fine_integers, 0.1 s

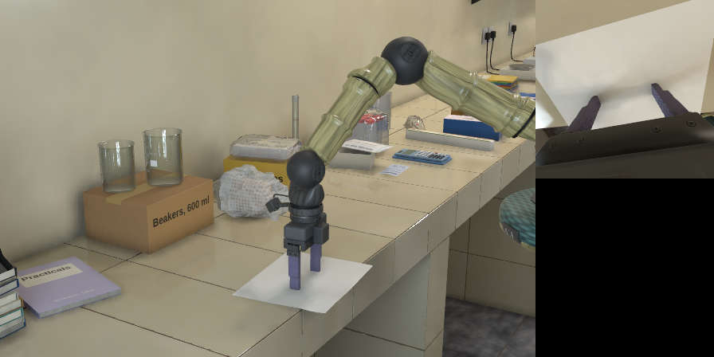R 611 -42 13, 0 0 -100, -63 -77 0, 90. Camera 976 1324 638, -20 -94 -28, -98 21 -1
61111,-4207,1299,-29574,10544,29,8982

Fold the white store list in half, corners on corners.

61113,-4350,867,-29490,10511,28,8382
